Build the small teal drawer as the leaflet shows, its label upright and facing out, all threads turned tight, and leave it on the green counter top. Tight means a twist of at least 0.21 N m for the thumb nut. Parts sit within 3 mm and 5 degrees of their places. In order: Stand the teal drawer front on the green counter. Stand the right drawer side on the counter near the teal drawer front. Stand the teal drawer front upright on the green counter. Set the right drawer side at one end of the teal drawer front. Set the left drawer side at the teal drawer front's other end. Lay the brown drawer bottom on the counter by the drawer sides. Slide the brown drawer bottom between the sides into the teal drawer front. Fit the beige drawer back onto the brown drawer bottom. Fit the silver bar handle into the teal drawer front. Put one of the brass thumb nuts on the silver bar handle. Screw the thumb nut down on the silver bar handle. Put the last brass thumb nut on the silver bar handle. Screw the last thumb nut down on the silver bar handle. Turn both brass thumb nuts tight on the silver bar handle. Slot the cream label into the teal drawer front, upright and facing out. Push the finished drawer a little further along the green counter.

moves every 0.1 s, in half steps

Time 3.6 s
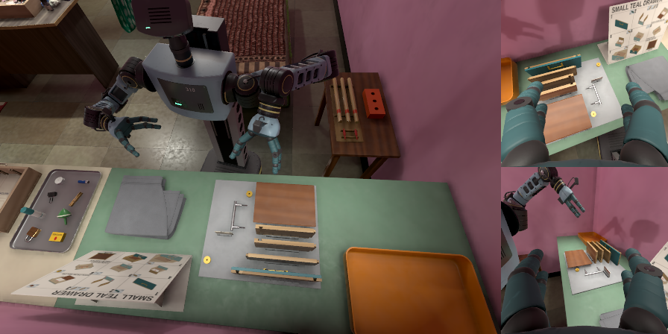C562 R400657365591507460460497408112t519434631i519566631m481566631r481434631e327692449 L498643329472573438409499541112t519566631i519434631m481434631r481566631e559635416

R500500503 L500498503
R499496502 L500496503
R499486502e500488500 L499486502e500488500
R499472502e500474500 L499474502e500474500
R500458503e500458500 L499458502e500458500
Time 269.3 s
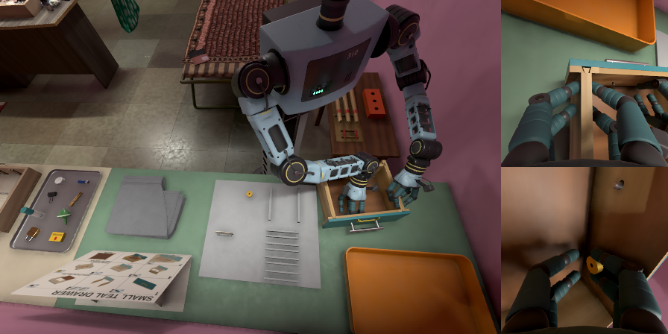C562 R586726313488582444517446417015t518485631i519516631m481516631r481485631e522657329 L630715319479580444404473497008t519511631i519487631m481482630r481506630e648659425

R494508500505500473500m500494499
hold
Ri500494498
R497508500
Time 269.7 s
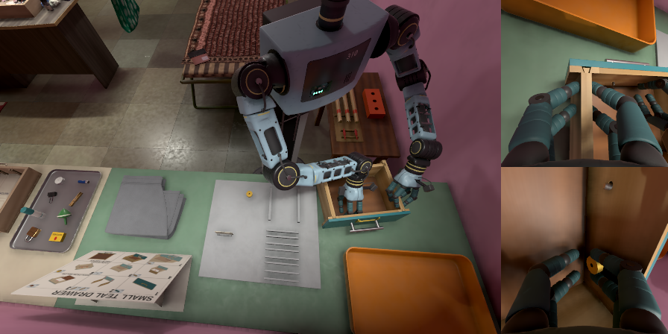C562 R586726313498583445511446417014t518485631i519515632m481516631r481485631e516658326 L630715319479580444404473497008t519511631i519487631m481482630r481506630e648659425

hold
Rm500494499
Rm500494499
Rm500493500
hold
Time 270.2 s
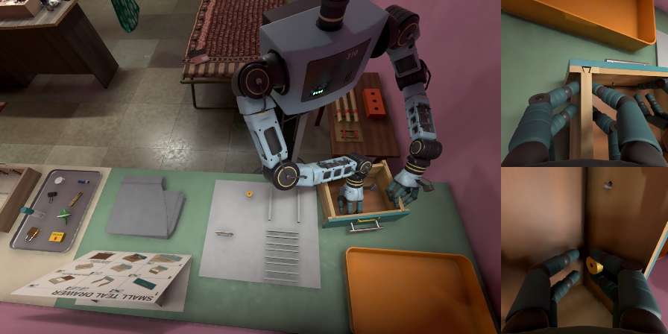C562 R586726313498584445511445417014t518485631i519515631m481515631r481485631e516658326 L630715319479580444404473497008t519511631i519487631m481482630r481506630e648659425

hold
R497508500504500493500m500494499
R497510500504500483500
R497510500505500473500
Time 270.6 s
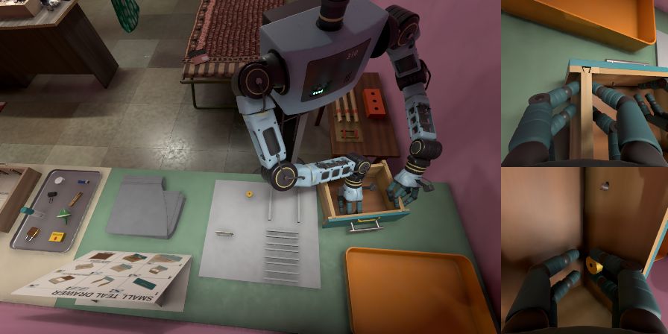C562 R586726313502584446508446417013t518485631i519515631m481515632r481485631e515658325 L630715319479580444404473497008t519511631i519487631m481482630r481506630e648659425

R499510502505500463500
R499508502506500458500m500494498
R499508502505500457500
R499508502505498463500i500496498
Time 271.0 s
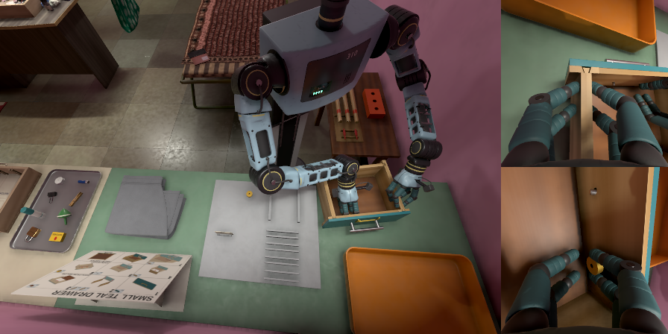C562 R587726313521582447496447415013t518485631i519514631m481514631r481485631e505659324 L630715319479580444404473497008t519511631i519487631m481482630r481506630e648659425

R500506503504498470500m500495499
R500504503 Lt500474485m500534481
R500504503503500490500m500496499
Ri500497499
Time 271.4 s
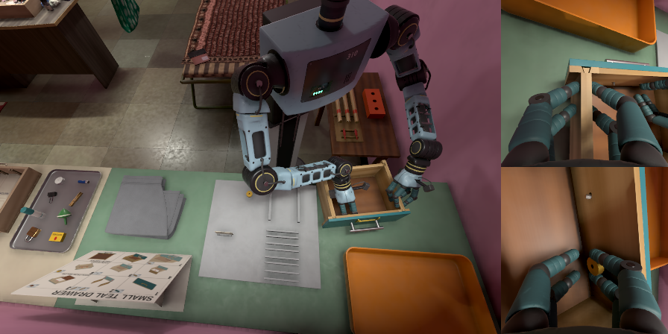C562 R587727313529580448491449415013t518485631i519514631m481514631r481485631e500660324 L630715319479580444404473497008t519511631i519487631m481482630r481506630e648659425

Rm500496499
hold
Rm500496499
Ri500497499m500497499
Ri500498499
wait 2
R496490502e496492492
R492478501
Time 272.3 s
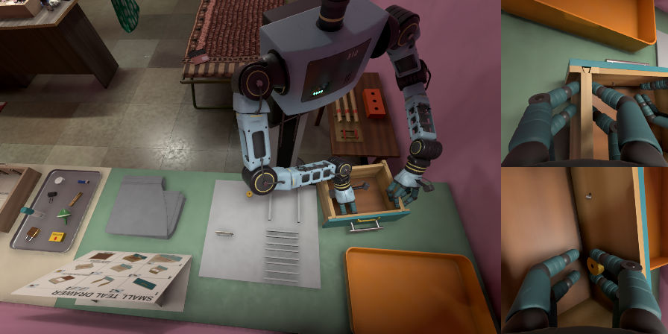C562 R587726313530581449490449414013t518485631i519514631m481514631r481485631e500659324 L630715319479580444404473497008t519511631i519487631m481482630r481506630e648659425

R487468500
R487460500m500498500
R487466500498500499500i500500499
Ri500501500m500501500
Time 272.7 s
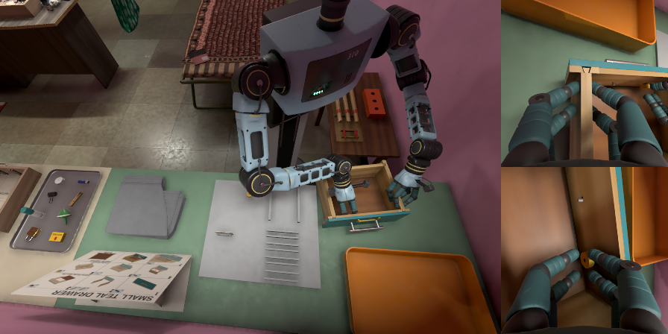C562 R585721313530580449490449414011t518485631i519513630m481512631r481485631e497658322 L630715319479580444404473497008t519511631i519487631m481482630r481506630e648658425

Ri500502501m500502500
Ri500502501m500503500
hold
hold
R499492504499500510500t500488500i500512500m500513500r500488500
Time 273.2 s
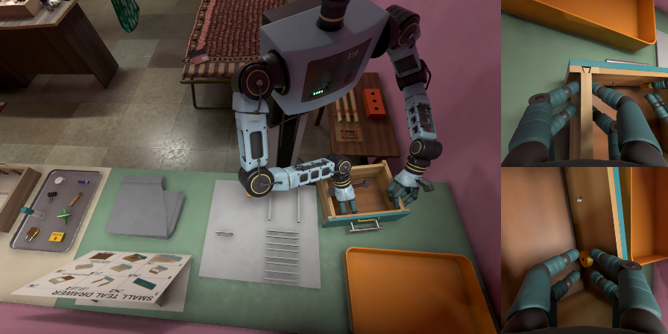C562 R585721313530580449490449415013t518485631i519514631m481514631r481485631e497658322 L630715319479580444404473497008t519511631i519487631m481482630r481506630e648658425

R502482507499498523500i500513500m500516500
R504476508503488534500m500517500r500490500
R505476507508474540500i500508500m500513500
R503484503514456543500i500506500m500511500e531468469
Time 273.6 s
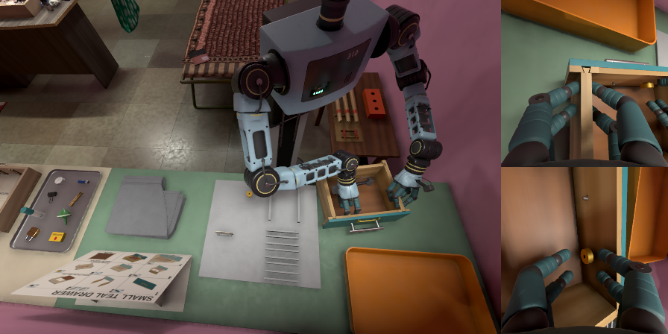C562 R585718315520585451503449414037t518473631i519526631m481526630r481474631e502656321 L630715319479580444404473497008t519511631i519487631m481482630r481506630e648658425

R504492498519442542500i500502500m500510501
R505498497525434542500i500499500
R507500495525430542500
R509500495522428545500
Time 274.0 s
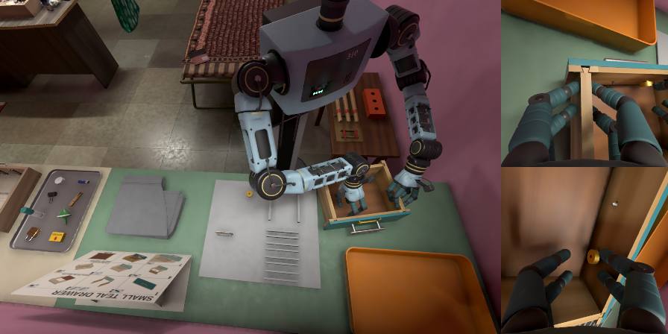C562 R585717315512593466543464417038t518473631i519528631m481527630r481473631e506651316 L630715319480580444404473496008t519511631i519487631m481482630r481506630e648659425

R508502494518428547500
R508502494513428547500
R507502495509428549500m500510502
R508502496503428549500m500511502e576468503
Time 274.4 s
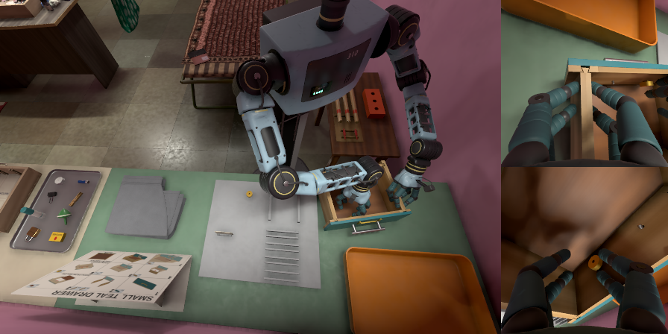C562 R586718316498597476579486440038t518473631i519527631m481527630r481473631e515646314 L631715319480580444404473496008t519511631i519487631m481482630r481506630e648659425

R507504498497430550500 Li500537476
R507502501490430549500
R506502502487430547500m500504501
R505502504482434543500m500499500
